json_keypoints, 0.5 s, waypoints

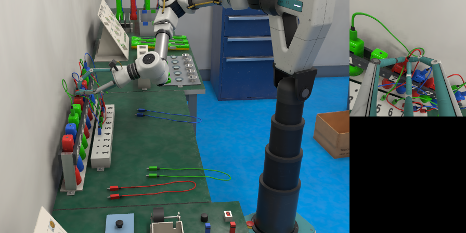R 668 -395 199, 85 -41 -34, -42 -91 4, 5, tips 0 -14 198, 8 3 197, 1 4 196. Base. Camera 1041 1111 863, -41 -79 -45, -89 46 0
{"arm": {"points": [566.7, -346.3, 240.1, 673.6, -383.5, 198.5, 663.0, -406.6, 199.6], "thumb": [0.0, -14.2, 198.2], "index": [8.1, 3.1, 196.7], "middle": [0.5, 4.4, 196.4]}, "base": [0.0, 0.0, 0.000]}

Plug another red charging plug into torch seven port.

{"arm": {"points": [564.8, -351.1, 231.7, 679.5, -367.6, 185.1, 650.9, -430.6, 188.6], "thumb": [0.0, 22.6, 181.7], "index": [-30.1, -17.6, 174.0], "middle": [30.8, -18.2, 174.3]}}
